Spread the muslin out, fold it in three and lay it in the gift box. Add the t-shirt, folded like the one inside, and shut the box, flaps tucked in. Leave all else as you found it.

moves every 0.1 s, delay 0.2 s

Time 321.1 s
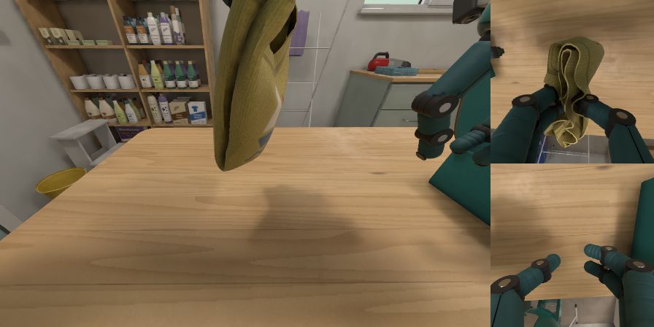C535 R556522289500600500600500500028t500477645i512522647m488522647e625450262 L506494302515599500402514512000t500507646i512494648m488494648e425452291 E500534

B488483500
B484476500
B480471501
B478468501
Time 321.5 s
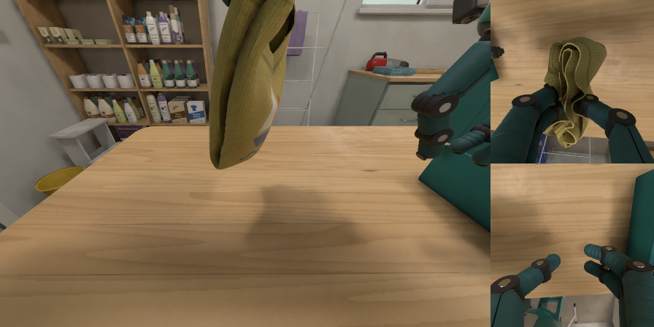C535 R556522289500600500600500500028t500477645i512522647m488522647e624450263 L506494302515599500402515512000t500507646i512494648m488494648e424452292 E500534

B477467500
B477468500
B479470501
B481473501
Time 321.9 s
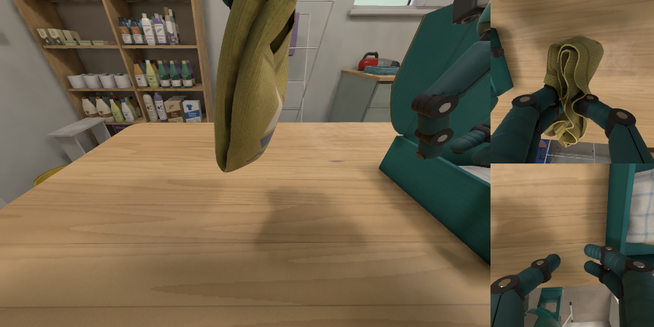C535 R556522289500600500600500500028t500477645i512522647m488522647e623450264 L506494302515599500402514512000t500507646i512494648m488494648e423452293 E500534

B485478500
B489485500
B495492500
hold
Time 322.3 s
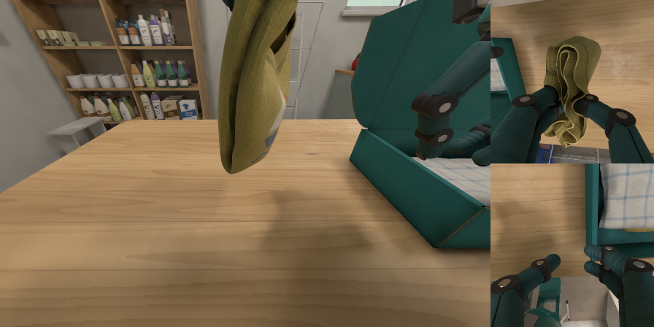C535 R556522289500600500600500500028t500477645i512522647m488522647e623450263 L506494302514599500402514512000t500507646i512494648m488494648e424452292 E500534

B500498500
B500494500
B500490500
B500486500
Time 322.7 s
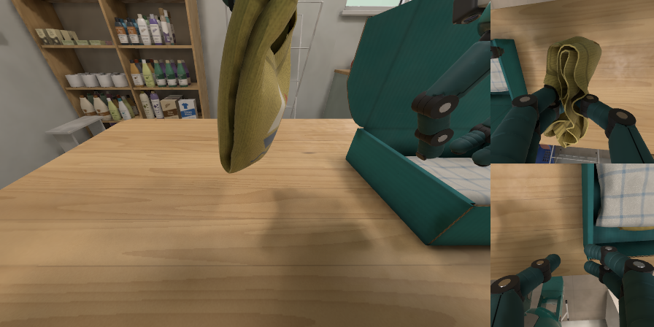C535 R556522289500600500600500500028t500477645i512522647m488522647e625450262 L506494302515599500402515512000t500507646i512494648m488494648e426452291 E500534

B500483500
B500480500
B500478500
B500475500
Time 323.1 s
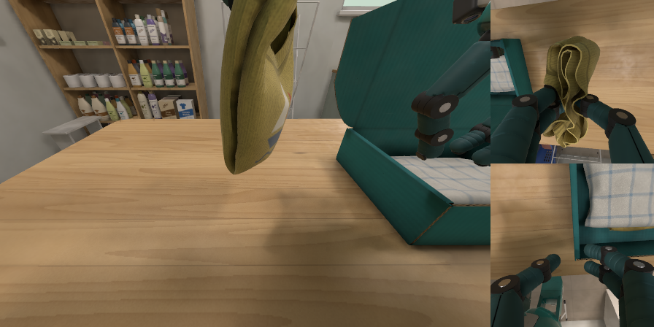C535 R556522289500600500600500500028t500477645i512522647m488522647e624450262 L506494302515599500402514512000t500507646i512494648m488494648e424452291 E500534

B500473500
B500471500
B500468500
B500466500
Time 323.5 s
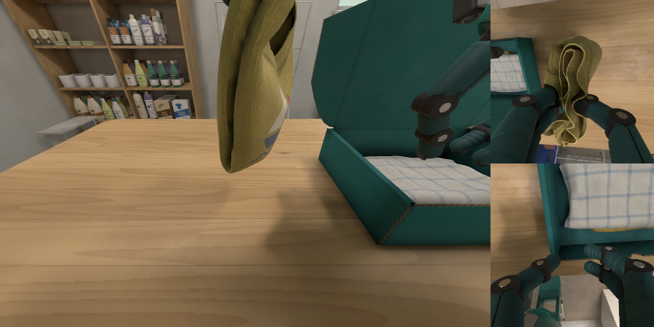C535 R556522289500600500600500500028t500477645i512522647m488522647e623450262 L506494302515599500402514512000t500507646i512494648m488494648e424452291 E500534

B500465500
B500464500
B500462500
B500462500
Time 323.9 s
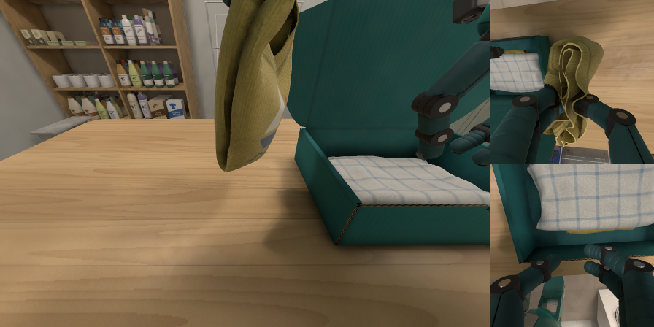C535 R556522289500600500600500500028t500477645i512522647m488522647e625450262 L506494302515599500402514512000t500507646i512494648m488494648e425452291 E500534

B500461500
B500461500
B500461500
B500461500
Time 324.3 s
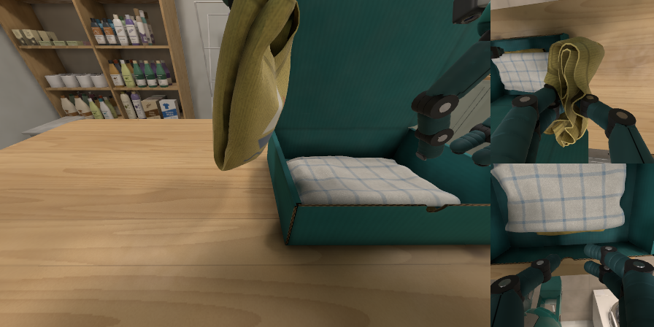C535 R556522289500600500600500500028t500477645i512522647m488522647e622450262 L506494302515599500402514512000t500507646i512494648m488494648e423452291 E500534

B500462500
B500463500
B499464500
B499465500
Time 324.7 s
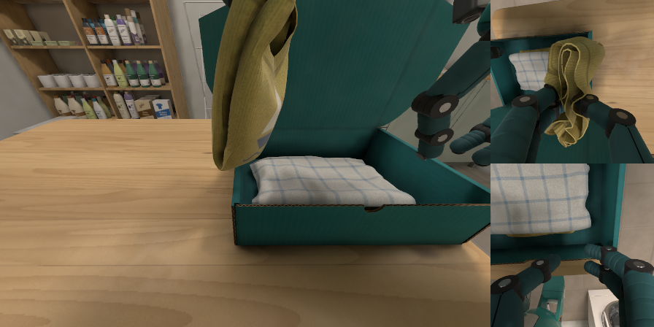C535 R556522289500600500600500500028t500477645i512522647m488522647e622450262 L506494302514599500402514512000t500507646i512494648m488494648e423452291 E500534

B500467500
B500470500
B500472500
B500474500
